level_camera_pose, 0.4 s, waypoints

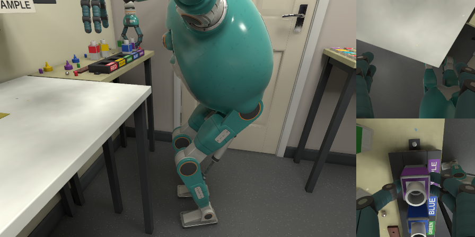R -259 182 1289, 0 100 1, 98 0 -21, 38, tips 0 -28 145, 12 28 146, -12 28 147. L -210 41 622, 0 100 0, -10 0 100, 126, tips 0 75 145, 12 -74 147, -12 -74 147. Base. Camera 1056, 0 46 89, 100 -1 0
R435546572500600501598500479038t500500500i500500500m500500500 L448510405500600500490500600126t500500500i500500500m500500500 B500500500

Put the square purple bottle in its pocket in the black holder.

R435546572500600501598500479048t500495500i500505500m500505500
